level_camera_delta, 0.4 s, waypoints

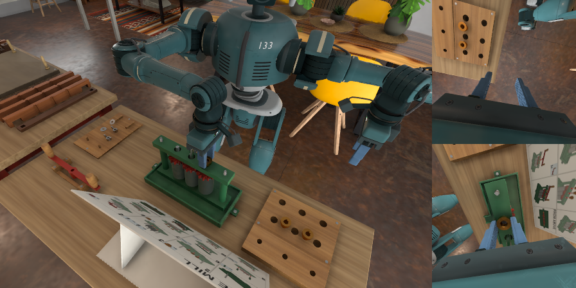R -3 488 417, 0 100 0, -52 0 -85, 29. L 395 447 417, 0 100 -1, 53 1 85, 51. Base. Camera 1475, 3 72 70, 100 -5 0

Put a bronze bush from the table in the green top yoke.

R500507500500500500472 B500500500
